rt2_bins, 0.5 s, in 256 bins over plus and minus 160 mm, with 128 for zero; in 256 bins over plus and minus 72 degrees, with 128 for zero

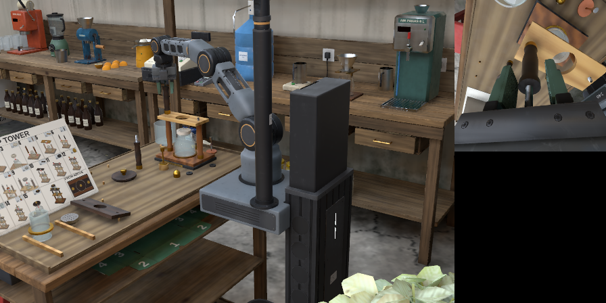R 630 -156 305, 6 -7 -100, -78 -63 0, 40. Base. Camera -904 1451 833, 57 -75 -34, -80 -60 -4

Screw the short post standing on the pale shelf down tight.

0 128 128 129 134 133 167 147 128 128 128
